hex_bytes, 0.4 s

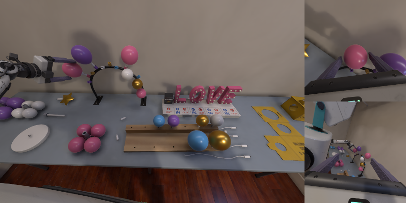R 233 88 55, -84 7 53, 50 -25 83, 128. L -506 309 584, 26 44 86, 55 -80 25, 108. Base. Head 9 45. Camera 598, 0 71 71, 100 0 0

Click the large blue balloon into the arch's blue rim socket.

7FA7FF7F980080080000070284A5DB7F87F281E28E800800800800800
